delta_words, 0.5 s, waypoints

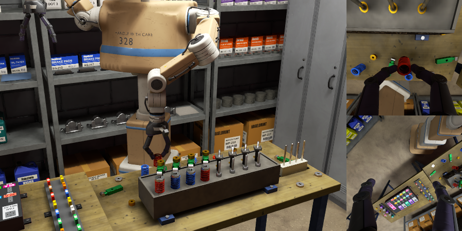R -541 220 1443, 0 100 0, 97 0 -25, 126, tips 0 -74 146, 0 74 147. L -60 646 1263, 0 100 -1, -88 -1 -48, 27, tips 0 21 145, 0 -22 146. Base. Camera 1582, 0 35 93, 100 0 0

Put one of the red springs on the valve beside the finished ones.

R right 1 L right 137 up 116 near 58 ccw 8 close 14t500485494i500522491 B500500500
